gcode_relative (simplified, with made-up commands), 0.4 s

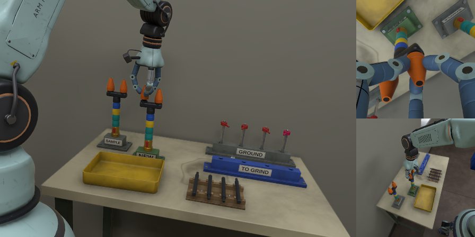R 472 -164 254, 8 8 -99, 92 38 10, 17, tips 0 -15 145, 15 9 146, -14 9 145. Base. Camera -429 -356 469, 95 8 -31, 11 -99 10

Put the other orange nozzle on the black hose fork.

G91 G1 X-0.6 Y0.0 Z-10.4 A0.0 B0.0 C0.0 S24.5
M100 (middle) -1.0 -2.3 0.3
